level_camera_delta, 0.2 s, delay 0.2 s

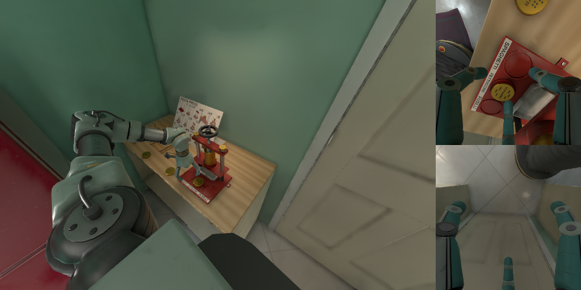R 467 402 -13, 0 100 0, -42 0 91, 142, tips 0 -82 147, 71 41 147, -71 41 147. L -160 610 506, 3 100 4, -33 -3 94, 77, tips 0 46 146, 40 -23 146, -40 -23 146. Base. Head 44 39. Camera 685, 0 64 77, 100 0 0

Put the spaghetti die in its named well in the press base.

R500500501500500500500 L384506560496505503501t500500500i500500500m500500500 B500500500
